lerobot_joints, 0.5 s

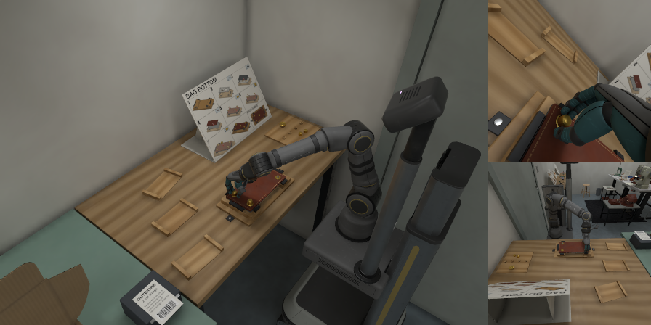R joints -6 11 45 98 -44 59 74, 424 274 54, -1 0 -100, 99 -12 -1, 21, tips 13 22 105, 20 56 106, 5 56 105. Torso joints 343. Base. Camera -179 1008 1006, 46 -60 -65, -79 -62 1
{"j1.pos": -6.0, "j2.pos": 10.7, "j3.pos": 44.9, "j4.pos": 98.5, "j5.pos": -44.3, "j6.pos": 59.4, "j7.pos": 74.1, "grip.pos": 26, "thumb_x.pos": 12.8, "thumb_y.pos": 22.4, "thumb_z.pos": 104.8, "index_x.pos": 20.0, "index_y.pos": 55.6, "index_z.pos": 105.6, "middle_x.pos": 5.3, "middle_y.pos": 56.2, "middle_z.pos": 105.3, "t1.pos": 342.9, "forward.pos": 0.0, "left.pos": 0.0, "turn_left.pos": 0.0}

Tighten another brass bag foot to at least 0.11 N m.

{"j1.pos": 16.6, "j2.pos": 6.5, "j3.pos": 49.2, "j4.pos": 102.6, "j5.pos": 14.0, "j6.pos": 39.6, "j7.pos": -31.5, "grip.pos": 25, "thumb_x.pos": 12.1, "thumb_y.pos": 22.0, "thumb_z.pos": 104.8, "index_x.pos": 20.9, "index_y.pos": 56.0, "index_z.pos": 105.6, "middle_x.pos": 5.5, "middle_y.pos": 56.0, "middle_z.pos": 105.3, "t1.pos": 342.9, "forward.pos": 0.0, "left.pos": 0.0, "turn_left.pos": 0.0}
